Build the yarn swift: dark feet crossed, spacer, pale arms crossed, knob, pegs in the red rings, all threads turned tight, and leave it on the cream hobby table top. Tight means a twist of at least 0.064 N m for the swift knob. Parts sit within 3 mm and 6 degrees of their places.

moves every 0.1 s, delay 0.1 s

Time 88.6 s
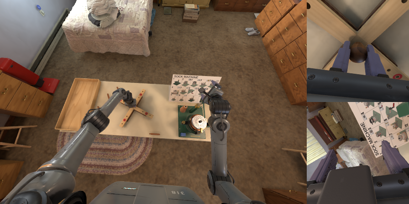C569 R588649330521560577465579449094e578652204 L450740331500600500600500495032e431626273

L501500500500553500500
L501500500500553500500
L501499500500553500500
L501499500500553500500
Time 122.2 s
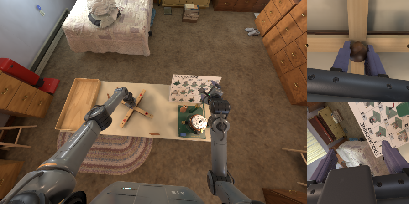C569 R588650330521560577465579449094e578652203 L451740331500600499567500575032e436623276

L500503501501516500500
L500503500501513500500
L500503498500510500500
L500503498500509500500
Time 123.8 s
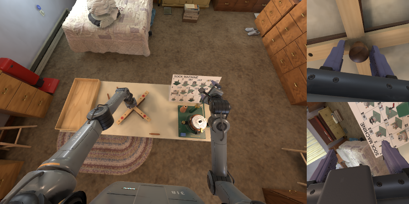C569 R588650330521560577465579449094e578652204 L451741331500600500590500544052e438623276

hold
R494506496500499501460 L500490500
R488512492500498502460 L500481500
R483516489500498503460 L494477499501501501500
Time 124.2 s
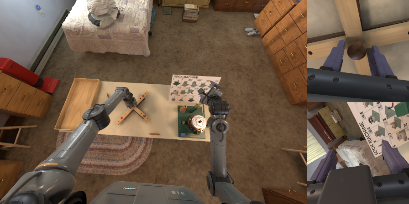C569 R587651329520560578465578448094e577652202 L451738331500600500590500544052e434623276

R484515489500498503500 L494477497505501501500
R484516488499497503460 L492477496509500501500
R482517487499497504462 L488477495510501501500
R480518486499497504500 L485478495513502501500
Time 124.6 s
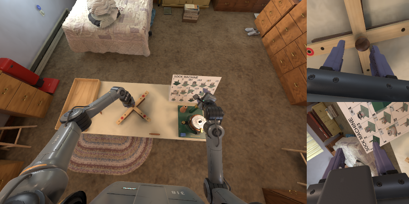C569 R580657324515561578464577447059e573652195 L448729330498600508590498544052e412621273

R477521485499496505500e487500479 L478480492519502501500
R473524481499495506500e486499477 L470481486523502502500
R472525480498494506500e485498478 L468482483523502503500e446481466
R474524481497494507500e486497481 L469484485523502503500
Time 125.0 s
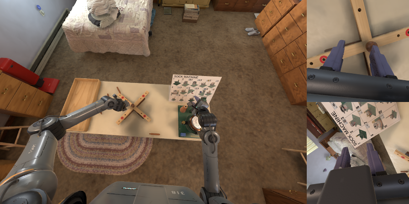C569 R568668316504563577461572443036e567652186 L436718326496592538591488539052e388616262

R473524482497494507500e488496483 L468484485522502502500
R468527478496492508500e489496483 L463483480520501502500
R464530475495491510500e491496485 L460481479518501503500
R464531474493490511500 L467483484514501502500
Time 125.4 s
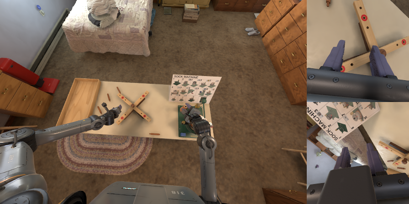C569 R557677309490566574460566436036e561651178 L424712319494578562592481533052e371608249

R464532473492490511500 L478487490509501501500
R463531474491489510500 L489494496
R463532473489489509500
R464532473488489508500
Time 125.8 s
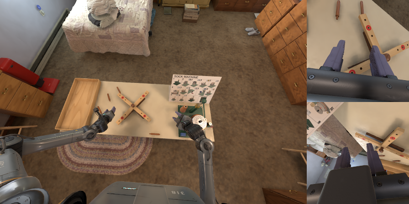C569 R539693295466572561462549421036e559649175 L413706314493569572593478529052e365603242

R465532472487488507500
R465533472486488506500
R466533473486489504500 L500500500
R466534473487490503500
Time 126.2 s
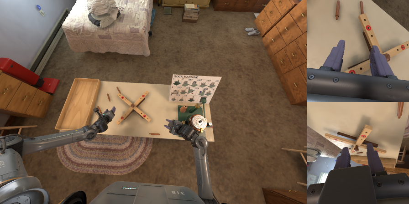C569 R523707283450578539473528408036e558651178 L413706314493569572593479529052e365603242

R467534473487490502500
R470536474488491500500
R473537477489492498500
R478537480489492497500
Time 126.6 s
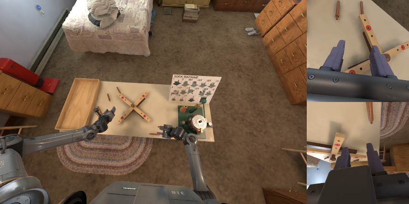C569 R509723271445582516486510402036e556652184 L413706314493569572593479529052e365604242

R485535486491493497500e502503521
R493528493
R499519497499499500500
R501510498
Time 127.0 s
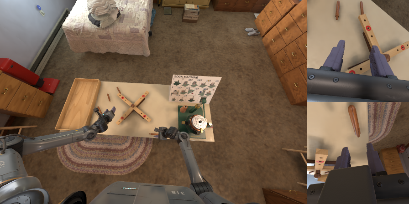C568 R502734269447585503495500400036e555651195 L411704316492569572593479530052e364601243

R500502501
hold
hold
R500509500
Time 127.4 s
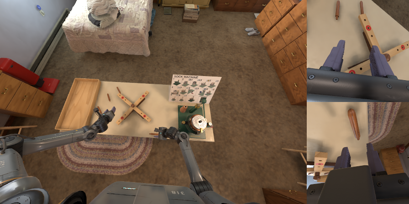C569 R504738266446584503494500400036e556653192 L413706314493569572593479529052e365604242

R500518500
R500525501
R501528501
R501524501
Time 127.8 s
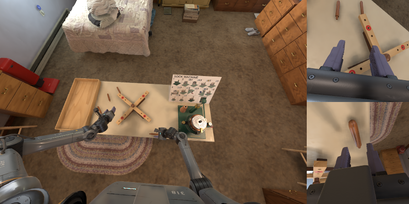C569 R504747266446584503494500400036e556654195 L413706314493569572593479529052e365604242

R500518500
R500509500
hold
R500500500
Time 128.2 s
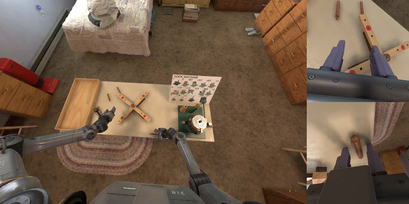C569 R504753266446584504494500400036e556654200 L413706314493569572593479529052e365604242

R500500500500500499464
R500500500
hold
hold
hold
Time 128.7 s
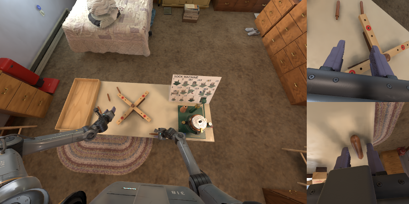C569 R504753266447585503494500400036e556654200 L413706314493569572593479529052e365604242

hold
hold
hold
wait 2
R500487500
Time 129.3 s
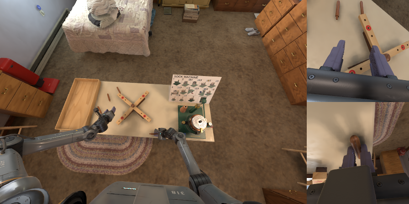C569 R504753266447585504494500400014e556654200 L413706314493569572593479529052e365604242

R499473501501498501500
R497468503507490502500
R494468509515481503500e515500498
R491471514520475503500
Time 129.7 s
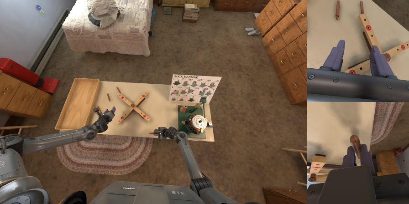C569 R503742268445583505504508400014e557654196 L413706314493569572593479529052e365603242

R490476518522473503500
R488481519523473503500
R487484519524474503500
R488486518525475502500
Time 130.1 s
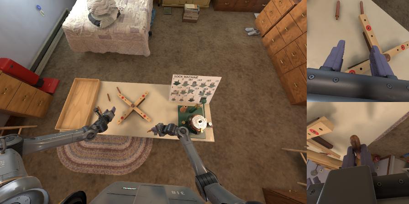C569 R498732275439579509541541418014e564654200 L413706314493569572593479529052e365604242

R489487518525475501500
R489488518525476501500
R490489518526476500500
R490490517527477499500
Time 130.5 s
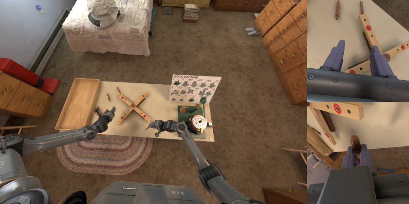C569 R493727284433573514564566460014e570653208 L413706314493569572593479529052e365604242

R490491517528478499500
R489492517528478499500
R490492517528478498500
R490492518529479497500
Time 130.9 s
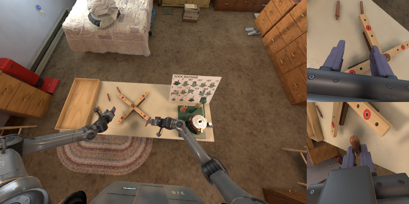C569 R489723291429567520570570513014e574652215 L413706314493569572593479529052e365604242

R489493518529480496500
R489495517529481496500
R489496518530481495500
R490498518530482495500
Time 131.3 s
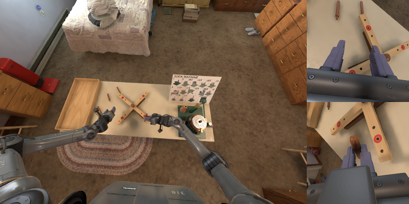C569 R484720299425561526562549561014e575650222 L413706314493569572593479529052e365604242

R490500518530483494500
R491506516530484494500
R493513512527486494500
R496518506516492496500
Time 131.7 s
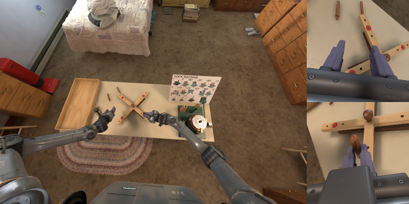C569 R480722306423554533545509589014e574647230 L413706314493569572593479529052e365604242

R499519501
R500512499
hold
hold
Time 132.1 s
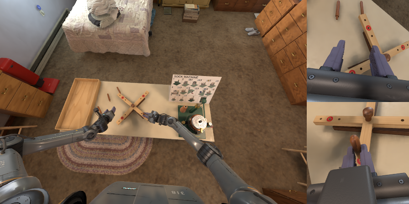C569 R479728307423553534541500591014e569647234 L413706314493569572593479529052e365604242

hold
R502504499
R504507499
R503506499
R501503500
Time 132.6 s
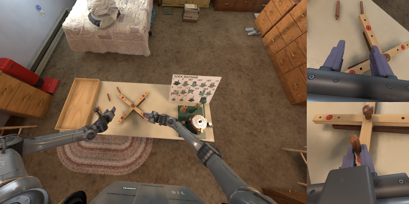C569 R480730307423553534541500591014e569647234 L413706314493569572593479529052e365604242

R499502501
hold
hold
R501500499
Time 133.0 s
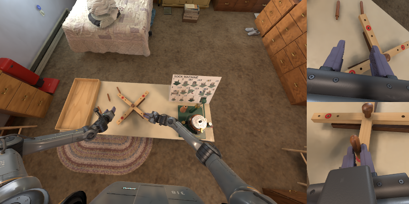C569 R480731307423553534541500591014e568647234 L413706314493569572593479529052e365604242

R500500500
R499501501
R499500500
R501500499
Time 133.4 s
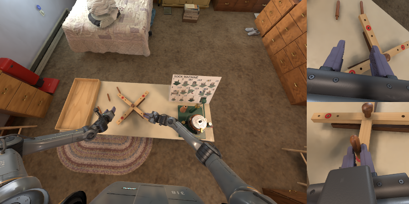C569 R480731307423553534541500591014e568647234 L413706314493569572593479529052e365604242

R501501499
R499501501
hold
R500500500
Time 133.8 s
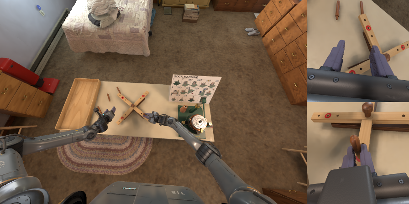C569 R480731307423553534541500591014e568647234 L413706314493569572593479529052e365604242

hold
hold
hold
R500499500
hold
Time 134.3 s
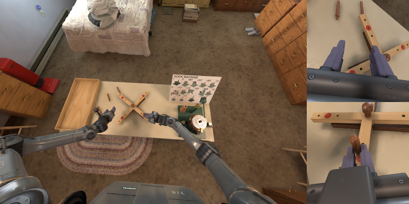C569 R480731307423553534541500591014e568647234 L413706314493569572593479529052e365604242

R501499499
hold
R500500500
R499501501
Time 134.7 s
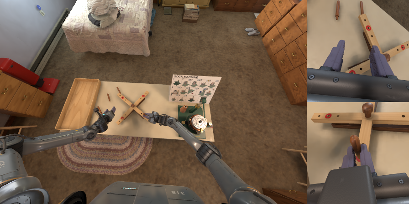C569 R480731307423553534541500591014e568647234 L413706314493569572593479529052e365604242

hold
R499500501
hold
R500500500
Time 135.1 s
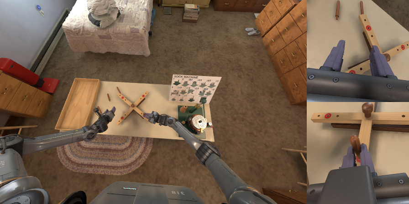C569 R480731307423553534541500591014e568647234 L413706314493569572593479529052e365604242

R501500499
hold
R500500500
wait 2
R500501500
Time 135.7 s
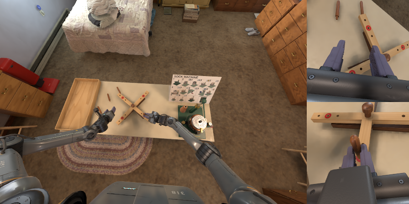C569 R480731307423553534541500591014e568647234 L413706314493569572593479529052e365604242

hold
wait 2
R500499500
R500498500
hold
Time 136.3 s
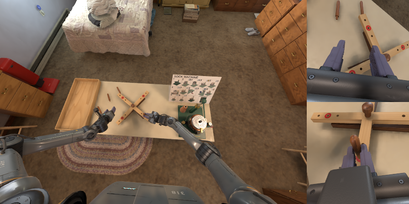C569 R480731307423553534541500591014e568647234 L413706314493569572593479529052e365604242

R500499499
R500498500
R500498501
R500498501
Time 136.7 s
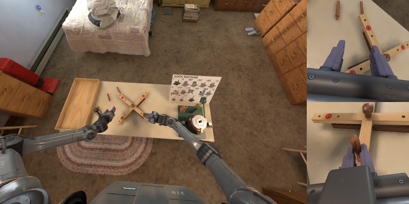C569 R480731307423553534541500591014e568647234 L413706314493569572593479529052e365604242

R500498500
R500498499
R500497499
hold
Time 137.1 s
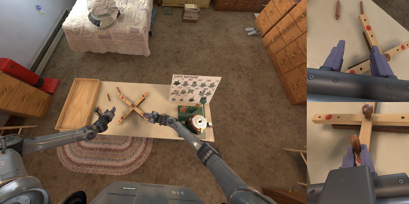C569 R480730307423553534541500591014e569647234 L413706314493569572593479529052e365604242

hold
hold
R501501500
R502503499500499500500
R502503499
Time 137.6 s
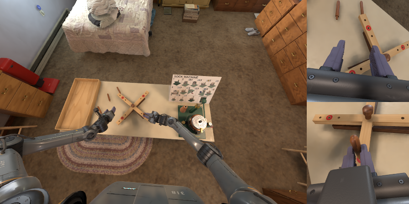C569 R480729307423553534541500591014e570647233 L413706314493569572593479529052e365604242

R501502500
R499502501
R498501501
R500500500
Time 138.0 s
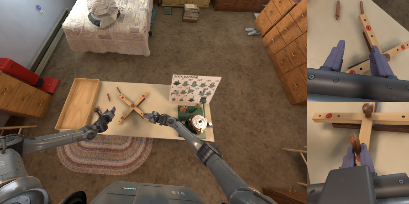C569 R481730307422553534540500592014e569647234 L413706314493569572593479529052e365604242

R502500499
R501501500
R498501501
R499501500
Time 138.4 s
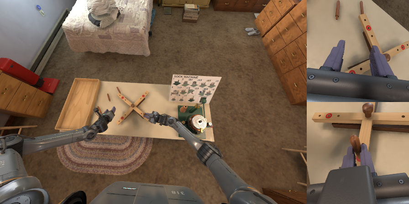C569 R481731307422553534540500592014e569647234 L413706314493569572593479529052e365604242

R501500499
R501500499
R500501500
hold
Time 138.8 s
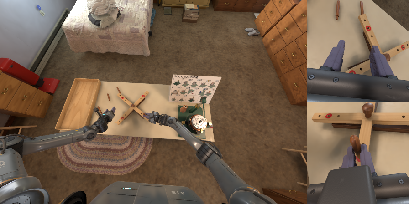C569 R481731307422553534540500592014e569647234 L413706314493569572593479529052e365604242

hold
R500500500
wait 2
R500500500500500500509
hold
R500501500
R500501500500500500509
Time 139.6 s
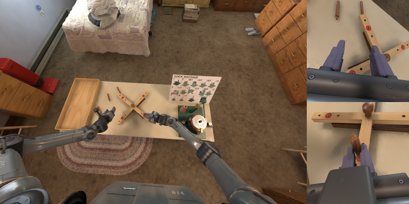C569 R481731307422553534540500592014e568647234 L413706314493569572593479529052e365604242

R500502500500500500509
R500504500
R500505500
R500505500500500500509
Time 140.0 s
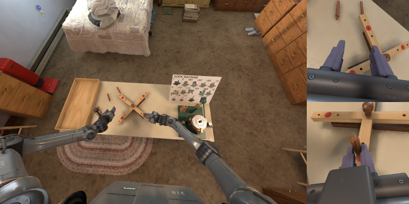C569 R481732307422553534540500592015e567647235 L413706314493569572593479529052e365604242

R500505500
R500504500
hold
hold
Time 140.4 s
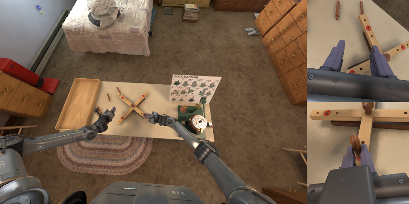C569 R481734307422553534540500592015e566646236 L413706314493569572593479529052e365604242

hold
R499500498500500500490
R497500497
R497500496
R497500496
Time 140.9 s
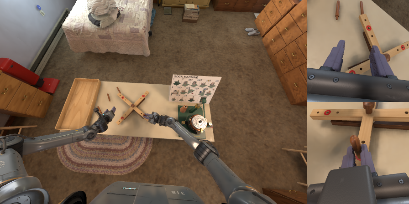C569 R480734306422553534540500592015e565647235 L413706314493569572593479529052e365604242

R497500497
R498500498
R499500499
hold
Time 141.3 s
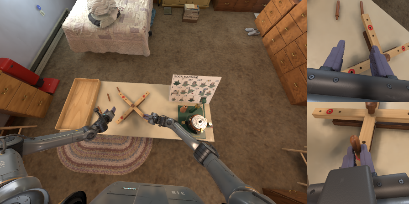C569 R479734305422553534540500592014e565647234 L413706314493569572593479529052e365604242

hold
R501500501
hold
R502500502500500500520
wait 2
